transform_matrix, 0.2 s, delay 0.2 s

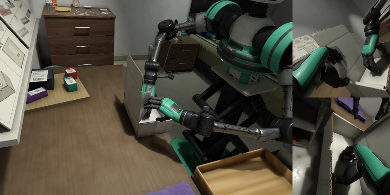R 472 -37 777, 2 -1 -100, 44 90 0, 58, tips 15 11 124, 20 84 125, 4 83 125, -12 83 121, -28 86 109. L 511 106 891, 42 -58 -70, -41 56 -71, 57, tips 14 -10 124, 21 -82 125, 4 -82 125, -12 -83 121, -27 -85 109. Base. Camera 822 692 1402, -34 -75 -56, -93 34 11
right matrix: -0.899 0.437 0.024 0.472 0.437 0.899 -0.008 -0.037 -0.025 0.003 -1.000 0.777; gripper: 0.058; thumb: 0.015 0.011 0.124; index: 0.020 0.084 0.125; middle: 0.004 0.083 0.125; ring: -0.012 0.083 0.121; little: -0.028 0.086 0.109
left matrix: -0.807 -0.413 0.422 0.511 -0.590 0.565 -0.577 0.106 0.000 -0.714 -0.700 0.891; gripper: 0.057; thumb: 0.014 -0.010 0.124; index: 0.021 -0.082 0.125; middle: 0.004 -0.082 0.125; ring: -0.012 -0.083 0.121; little: -0.027 -0.085 0.109
base: 0.000 0.000 0.000

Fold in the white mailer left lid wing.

right matrix: -0.899 0.437 0.016 0.470 0.437 0.899 -0.018 -0.039 -0.023 -0.009 -1.000 0.768; gripper: 0.061; thumb: 0.016 0.009 0.125; index: 0.022 0.087 0.125; ring: -0.012 0.084 0.121
left matrix: -0.800 -0.417 0.433 0.511 -0.601 0.556 -0.575 0.130 -0.001 -0.720 -0.694 0.891; gripper: 0.058; index: 0.021 -0.084 0.125; middle: 0.004 -0.083 0.125; little: -0.028 -0.085 0.109
